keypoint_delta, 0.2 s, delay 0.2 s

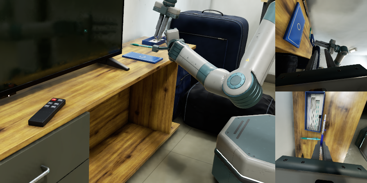R 130 385 1785, -23 97 3, 85 22 -47, 9. L 158 340 1562, -10 0 100, -21 -98 -2, 30. Base. Camera 453, 2 37 93, 100 -6 0

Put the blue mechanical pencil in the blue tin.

R482508597461481505442484514 L500500500 B500500500
